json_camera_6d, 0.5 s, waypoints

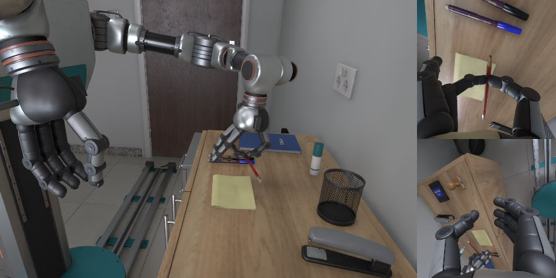R -174 51 381, 27 93 27, -89 14 43, 26, tips 0 -23 145, 23 21 147, 0 21 147, -23 21 147. L 100 50 755, -11 92 37, 98 4 17, 0, tips 0 12 129, 23 -83 143, 0 -6 131, -23 -92 138. Base. Camera 397, 2 -92 -38
{"right": {"position": [-0.174, 0.051, 0.381], "rotation": [-0.363, 0.353, -0.862, -0.892, 0.136, 0.431], "gripper": 0.026, "thumb": [0.000, -0.023, 0.145], "index": [0.023, 0.021, 0.147], "middle": [0.000, 0.021, 0.147], "ring": [-0.023, 0.021, 0.147]}, "left": {"position": [0.100, 0.050, 0.755], "rotation": [-0.144, -0.380, 0.914, 0.984, 0.044, 0.173], "gripper": 0.000, "thumb": [0.000, 0.012, 0.129], "index": [0.023, -0.083, 0.143], "middle": [0.000, -0.006, 0.131], "ring": [-0.023, -0.092, 0.138]}, "base": [0.000, 0.000, 0.000]}

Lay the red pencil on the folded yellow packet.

{"right": {"position": [-0.174, 0.052, 0.381], "rotation": [-0.363, 0.353, -0.862, -0.892, 0.136, 0.431], "gripper": 0.026, "thumb": [0.000, -0.023, 0.145], "index": [0.023, 0.022, 0.147], "middle": [0.000, 0.021, 0.147], "ring": [-0.023, 0.021, 0.147]}, "left": {"position": [0.088, 0.091, 0.745], "rotation": [0.032, -0.386, 0.922, 0.994, 0.113, 0.013], "gripper": 0.000, "thumb": [0.000, 0.009, 0.127], "index": [0.023, -0.083, 0.142], "middle": [0.000, -0.001, 0.128], "ring": [-0.023, -0.091, 0.139]}, "base": [0.000, 0.000, 0.000]}
